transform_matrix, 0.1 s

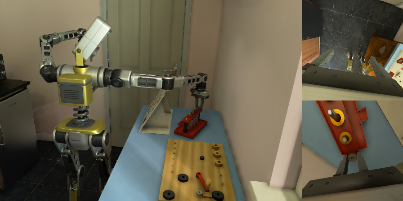R 270 -735 991, 0 0 -100, 50 87 0, 26. L 497 180 1227, 0 0 -100, 0 -100 0, 110. Base. Camera -1362 -620 1626, 93 13 -35, 14 -99 3
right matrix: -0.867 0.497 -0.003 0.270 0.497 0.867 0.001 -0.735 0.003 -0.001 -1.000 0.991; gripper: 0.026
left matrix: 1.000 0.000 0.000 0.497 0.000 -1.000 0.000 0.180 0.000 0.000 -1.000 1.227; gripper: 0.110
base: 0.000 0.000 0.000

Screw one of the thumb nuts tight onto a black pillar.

right matrix: -0.855 0.519 -0.003 0.270 0.519 0.855 0.001 -0.735 0.003 -0.001 -1.000 0.991; gripper: 0.020
